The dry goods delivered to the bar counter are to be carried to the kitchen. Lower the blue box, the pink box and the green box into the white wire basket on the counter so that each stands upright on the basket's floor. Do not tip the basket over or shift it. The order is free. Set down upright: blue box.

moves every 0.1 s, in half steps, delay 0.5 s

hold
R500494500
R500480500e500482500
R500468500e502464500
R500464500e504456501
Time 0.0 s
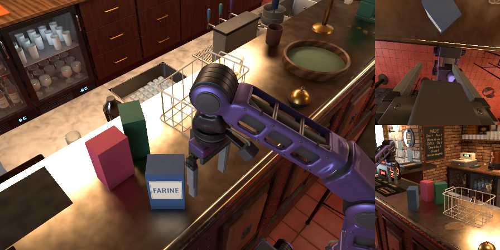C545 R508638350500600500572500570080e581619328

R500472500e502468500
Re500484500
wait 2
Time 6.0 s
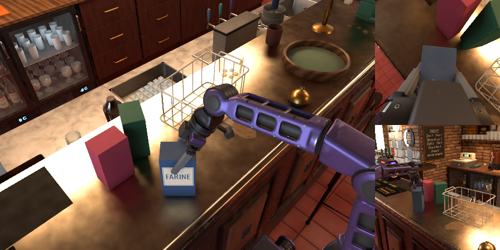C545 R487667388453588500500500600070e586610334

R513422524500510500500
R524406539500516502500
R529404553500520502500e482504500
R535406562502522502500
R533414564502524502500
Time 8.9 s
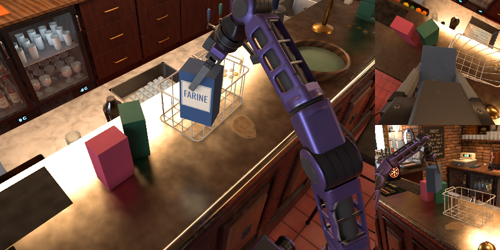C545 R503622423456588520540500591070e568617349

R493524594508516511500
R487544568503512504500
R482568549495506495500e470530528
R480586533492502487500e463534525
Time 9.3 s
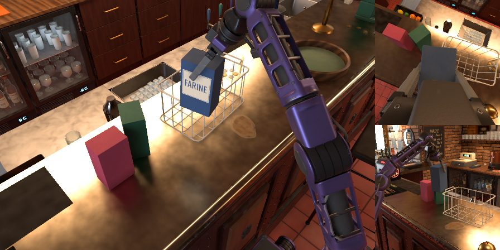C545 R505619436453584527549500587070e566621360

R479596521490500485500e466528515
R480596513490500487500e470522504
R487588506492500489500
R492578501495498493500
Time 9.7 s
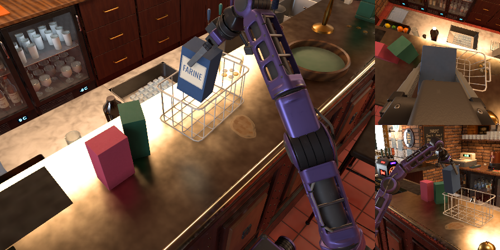C545 R503627455452580535559500581070e562627368

R499560496
R504544497
R501530496
R502524498
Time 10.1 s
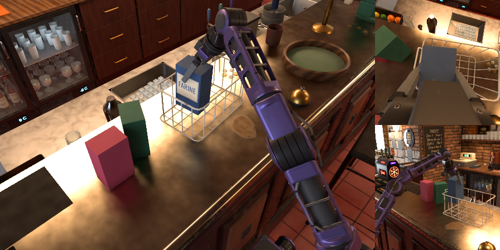C545 R498649460461587529559500581070e554632369

R504514497
R504504497
hold
hold
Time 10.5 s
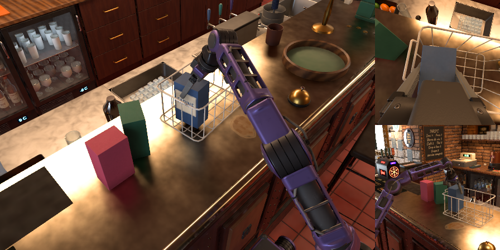C545 R497662461462588527558500581070e553630364

R500502498500500498510
R500502498500500498507
R500502500
R500498500
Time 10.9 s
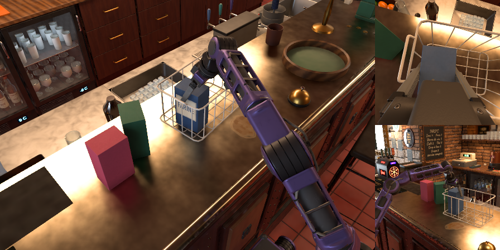C545 R497666460462588527558500581070e553630363

R502492498
R506484497
R511468494
R513452490500500500503
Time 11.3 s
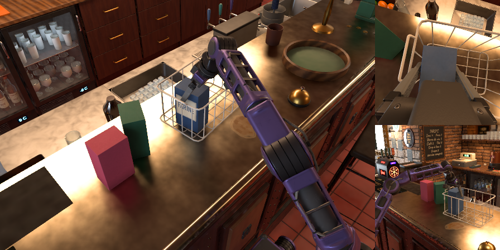C545 R497666460462589527558500581077e552630364

R514440486500502502500
R510436483500504502500
R494440475502508502500
R475452467505514503500
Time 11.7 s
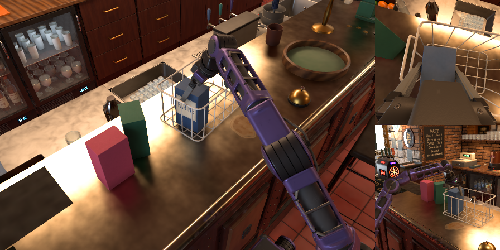C545 R498663460463589527558500581077e553630364

R450466456507520507500e481492450
R433480453507526509500e471494437
R418496449509528509500e467498434
R417502451511530509500e465506434
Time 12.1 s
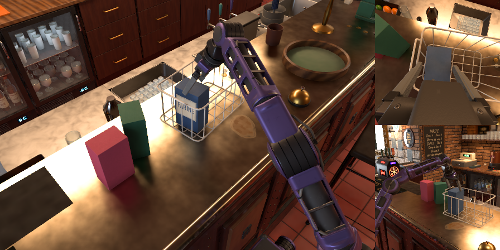C545 R500650456462588528560500580080e556628363

R414508449511530509500e457516439
R415510451511530509500e453524448
R415512453511530509500e450534456
R417514453513528506500e447544465
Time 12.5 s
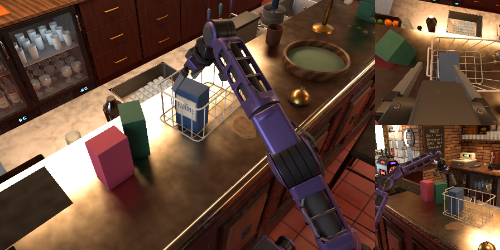C545 R489644447463585538572500569080e551626351

R426516458511526505500e448546477
R437516464509522505500e456544488
R456512476506516503500
R474510485504508501500
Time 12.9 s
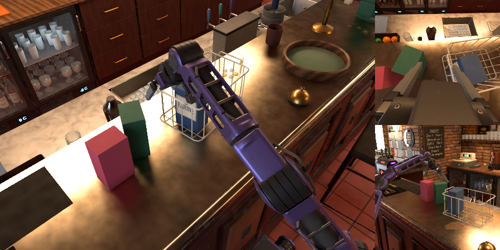C545 R470646436469579553586500551080e541631340

R489504495502504502500
hold
R500500500
hold
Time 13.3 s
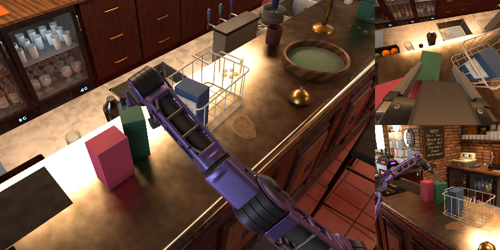C545 R455650428476574563594500535080e532640337

hold
hold
R500498502
hold
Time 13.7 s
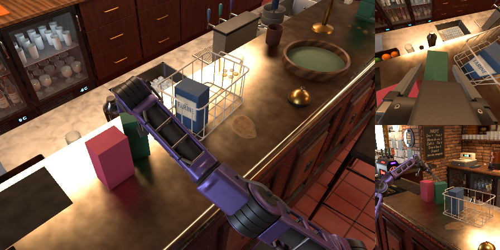C545 R453650426478573565595500532080e531642336

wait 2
R499508504
R497518510502500500500
R495532519
R493542525
R491542525
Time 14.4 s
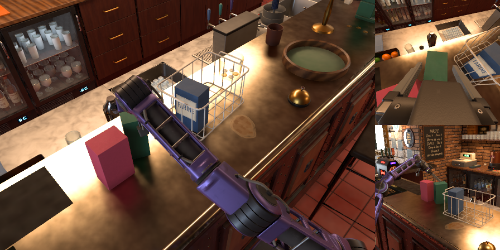C545 R453650426478573565595500532080e531642337

R493536521
R494528515
R496522513
R497516508
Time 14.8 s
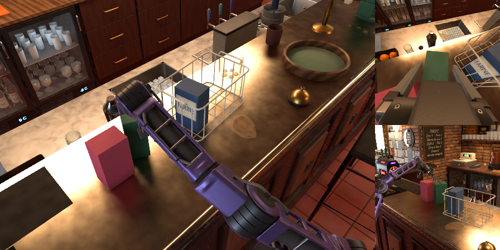C545 R452656430478572566595500532080e529643336

R499508504
R498504502
hold
R500500500500500500478
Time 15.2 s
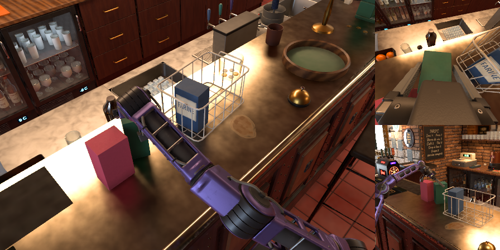C545 R451663434478572566595500532080e528645337

hold
hold
hold
hold
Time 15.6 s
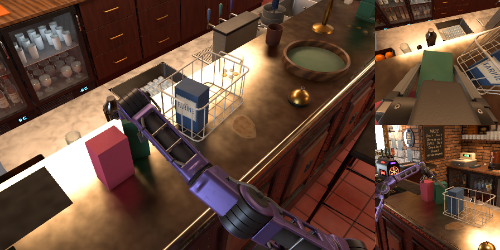C545 R450664435478572566595500532080e527646338

hold
R502488500
R504472499
R512442498500498500500
R524418497502496502500
R537402493502492502500
R547398490500490502500
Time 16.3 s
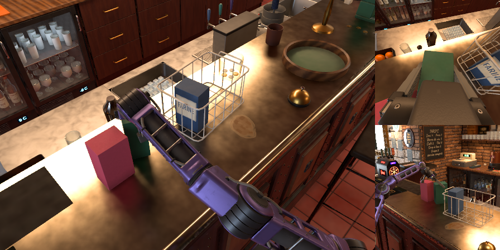C545 R450664435478572566595500532070e527646338

R555398490500490502500
R558404494502490502500
R560408498502488502500e539466507
R565412501502488502500
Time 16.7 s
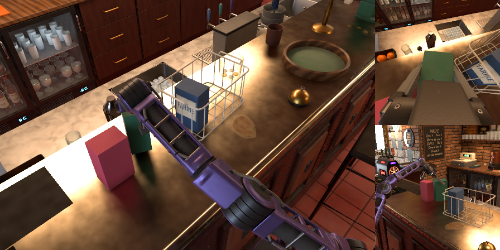C545 R454653434477572565594500534070e532641342

R564424509502490500500
R558438514502492500500
R542460514502494502500
R528476510502496502500
